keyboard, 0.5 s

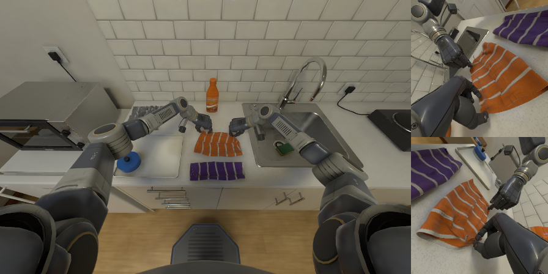R 161 602 487, 2 98 22, -99 -1 11, 0, tips 15 39 124, 17 54 125, 7 45 63, -10 43 56, -22 42 50. L -5 601 513, 2 98 22, -99 0 10, 21, tips 15 -22 124, 15 -72 126, 7 -44 74, -10 -40 66, -22 -40 59. Base. Head 0 52. Camera 1540, 0 79 62, 100 0 0

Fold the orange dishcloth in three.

L> d2 f15 s1
